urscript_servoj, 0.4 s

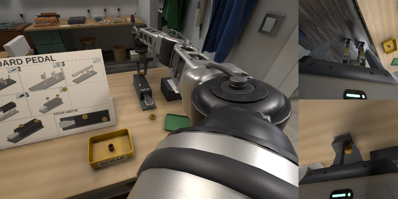R joints 79 60 -72 26 -100 89 -166, 444 -646 74, 0 0 -100, -74 -67 0, 26. L joints 132 43 -102 107 -56 98 -117, 367 168 315, 0 0 -100, 0 -100 0, 110. Torso joints 386. Base. Head -61 40. Camera 81 -74 449, 37 -67 -64, -87 -49 0
servoj([1.3754, 1.0387, -1.2586, 0.4610, -1.7410, 1.5451, -2.8970]) # right
rq_move(195) # right
servoj([2.3052, 0.7576, -1.7757, 1.8668, -0.9780, 1.7161, -2.0425]) # left
rq_move(0) # left
set_torso([0.386])
set_base([0.000, 0.000, 0.0000])
set_head([-1.0635, 0.6967])

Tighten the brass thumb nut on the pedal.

servoj([1.3729, 1.0387, -1.2513, 0.4624, -1.7466, 1.5462, -2.4939]) # right
rq_move(218) # right
set_base([0.000, 0.000, -0.0002])
